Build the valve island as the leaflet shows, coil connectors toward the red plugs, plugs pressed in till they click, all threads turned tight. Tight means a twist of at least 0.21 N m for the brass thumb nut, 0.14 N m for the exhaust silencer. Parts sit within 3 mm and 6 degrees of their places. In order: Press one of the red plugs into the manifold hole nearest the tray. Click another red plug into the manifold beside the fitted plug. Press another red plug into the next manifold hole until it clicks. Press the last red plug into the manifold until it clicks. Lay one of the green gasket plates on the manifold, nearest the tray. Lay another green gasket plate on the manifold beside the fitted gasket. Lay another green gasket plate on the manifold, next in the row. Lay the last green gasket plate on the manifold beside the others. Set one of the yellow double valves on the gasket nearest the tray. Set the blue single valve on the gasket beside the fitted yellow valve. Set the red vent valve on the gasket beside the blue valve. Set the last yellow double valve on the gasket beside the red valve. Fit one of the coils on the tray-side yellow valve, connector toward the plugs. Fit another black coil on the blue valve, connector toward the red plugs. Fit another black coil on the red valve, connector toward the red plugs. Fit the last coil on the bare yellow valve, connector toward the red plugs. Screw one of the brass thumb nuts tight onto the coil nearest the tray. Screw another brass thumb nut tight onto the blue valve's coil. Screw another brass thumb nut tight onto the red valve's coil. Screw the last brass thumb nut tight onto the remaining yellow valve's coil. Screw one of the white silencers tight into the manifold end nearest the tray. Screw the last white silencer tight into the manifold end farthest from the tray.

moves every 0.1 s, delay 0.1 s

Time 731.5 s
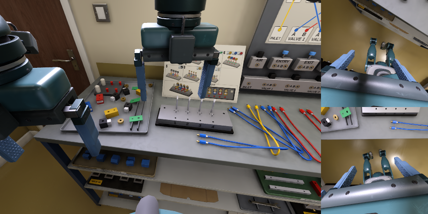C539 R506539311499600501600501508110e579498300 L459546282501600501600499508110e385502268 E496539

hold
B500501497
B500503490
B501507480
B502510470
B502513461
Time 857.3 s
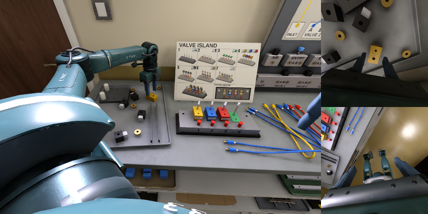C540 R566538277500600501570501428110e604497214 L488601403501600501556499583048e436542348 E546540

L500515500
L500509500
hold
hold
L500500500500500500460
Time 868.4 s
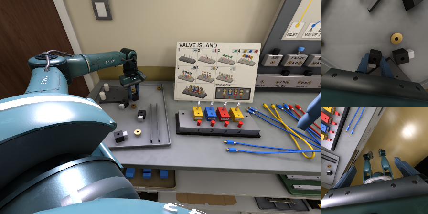C540 R566539277500600501570501428110e604497214 L465606404502600501421502439031e422542341 E546540

L514472492500521500500
L524472486500536500500
L532476482500547501500
Re500500500 L536482481500551501500e510494506
L536486480500552500500
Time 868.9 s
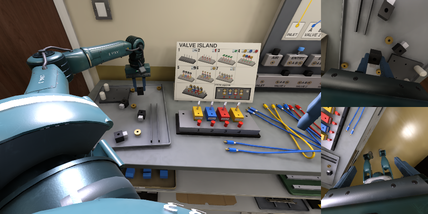C540 R566539277500600501570501428110e605497214 L476592397501600502400501494031e423540342 E546540

L536487480500553500500
L535488480500552500500
L536487480499552500500
L536487480499553500500
L536487481500553500500
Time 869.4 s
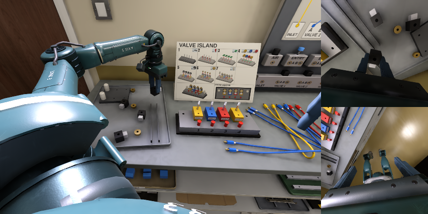C540 R566539277500600501570501428110e604497214 L496585386501600501440500580031e430538345 E546540

L535488480500553500500e522493508
L536487480500553500500e522491507
L536487480500552500500
L535487481500552500500
L535487481500552500500
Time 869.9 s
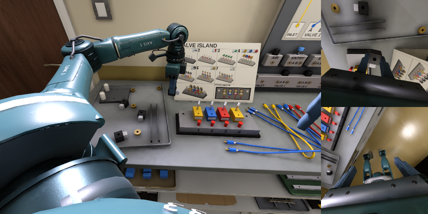C540 R566539277500600501570501428110e604497214 L515578375501600501536499593031e443535350 E546540

L536488480500552500500
L536489480500553500500
L535490481500552500500
L530493483500545500500e528494501
L524498487500535500500e522496500
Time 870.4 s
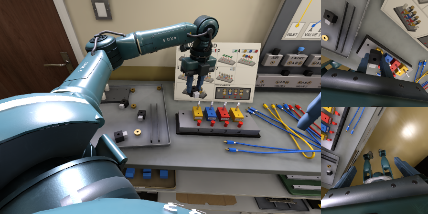C540 R566539277500600501570501428110e604497214 L534572365501600501597498523031e459533352 E546540

L515506492500522499500e512500500
L506511496500510499500
L501508499500503500500
hold
hold
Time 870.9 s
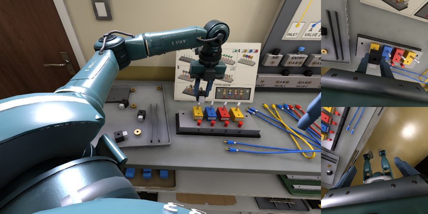C540 R566539277500600501570501428110e605497214 L540575362502600501600498495031e465533352 E546540

hold
L499504501499500500500
L499508501
L500510500
L500509500
L499506500
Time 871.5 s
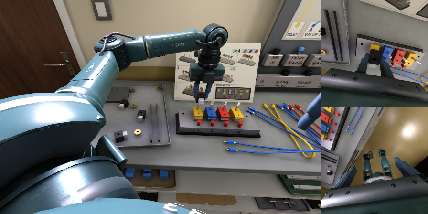C540 R566539277500600501570501428110e604497214 L540578362502600500600498495031e465534352 E546540

hold
hold
hold
L501506500
L501513500
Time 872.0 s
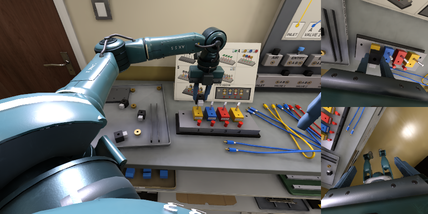C540 R566539277500600501570501428110e604497214 L540580362502600500600498495031e465534352 E546540

L500517500
L499517500
L500514499
L500510499
L500506500
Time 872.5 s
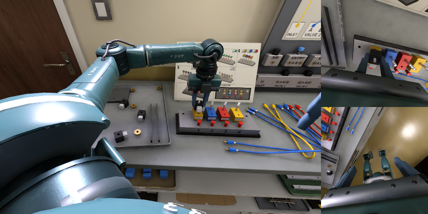C540 R566539277500600501570501428110e604497214 L540588362502600500600498495031e464538352 E546540

L500502501500500500510
L500501501500500500509
hold
hold
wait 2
L500489500
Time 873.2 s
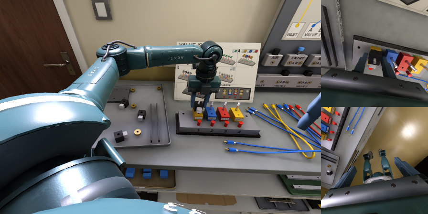C540 R566539277500600501570501428110e604497214 L540589362502600500600499495040e464538353 E546540

L499477500500499500500
L495474501500495500500
L488478503500488500506
L474486508500476501500
L461495513500464501500
